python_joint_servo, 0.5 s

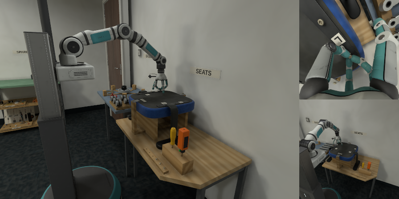R joints -7 66 60 -3 54 8, 746 74 264, 0 -4 -100, 100 0 0, 6, tips 0 -10 132, 89 -29 145, 7 10 132, -6 8 132, -89 -29 145. Torso joints 830. Base. Camera -3 -1123 608, 45 84 -30, 88 -47 1
arm.servo_j([-0.119, 1.155, 1.046, -0.045, 0.944, 0.148])
arm.gripper.move(0.006)
arm.move_thumb(0.000, -0.010, 0.132)
arm.move_index(0.089, -0.029, 0.145)
arm.move_middle(0.007, 0.010, 0.132)
arm.move_ring(-0.006, 0.008, 0.132)
arm.move_little(-0.089, -0.029, 0.145)
torso.move(0.830)
base.move(0.000, 0.000, 0.000)

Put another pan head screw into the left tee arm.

arm.servo_j([-0.118, 1.160, 1.042, -0.045, 0.943, 0.147])
arm.gripper.move(0.000)
arm.move_thumb(0.001, -0.005, 0.128)
arm.move_index(0.090, -0.029, 0.145)
arm.move_middle(0.004, 0.004, 0.127)
arm.move_ring(-0.005, 0.007, 0.131)
